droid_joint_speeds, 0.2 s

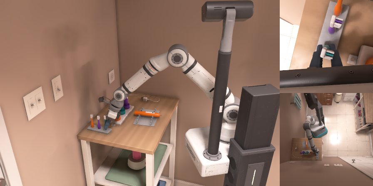R joints -70 40 93 10 22 -17, 277 640 39, 8 42 -91, 98 -19 0, 15. Torso joints 479. Base. Camera -1044 670 884, 89 -15 -44, -18 -98 -2

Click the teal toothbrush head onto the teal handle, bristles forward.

[0.02, -0.23, -0.05, -0.40, 0.27, 0.78, 1.00, 0.000, 0.000, 0.000, 0.00]
